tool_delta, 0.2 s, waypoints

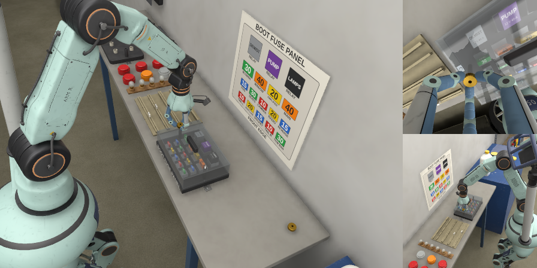R -23 779 869, 1 100 0, -57 1 -82, 21, tips 0 -18 146, 16 10 146, -16 9 147. Base. Camera 1753, 5 69 72, 100 -7 0

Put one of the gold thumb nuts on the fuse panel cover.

R500501500500500483506t500496500i504502500m497501500 B500500500
